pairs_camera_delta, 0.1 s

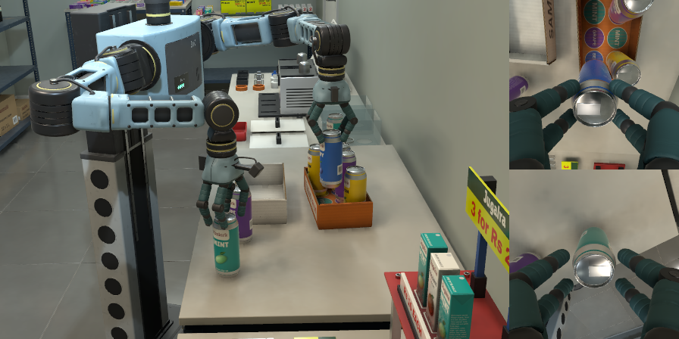R -61 93 1313, 3 93 36, -50 33 -80, 48, tips 18 -33 131, 19 32 131, -19 32 131, -19 -32 131. L 178 -81 1497, 3 93 36, 100 -5 4, 29, tips 19 23 130, 19 -22 130, -19 -25 131, -19 26 131. Base. Camera 699, -3 -93 -36

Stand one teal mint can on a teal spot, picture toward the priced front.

R: position x=+0 y=+9 z=+4 rotation rx=+0.2 ry=+0.2 rz=+0.1 grip=+1 thumb thumb_x=+0 thumb_y=+0 thumb_z=+0 index index_x=+0 index_y=+0 index_z=+0 middle middle_x=+0 middle_y=+0 middle_z=+0 ring ring_x=+0 ring_y=+0 ring_z=+0 | L: position x=+1 y=+56 z=+22 rotation rx=+0.0 ry=+0.4 rz=+0.1 grip=-15 thumb thumb_x=-1 thumb_y=-10 thumb_z=-3 index index_x=+1 index_y=+20 index_z=-8 middle middle_x=+0 middle_y=+24 middle_z=-9 ring ring_x=+1 ring_y=-26 ring_z=-10
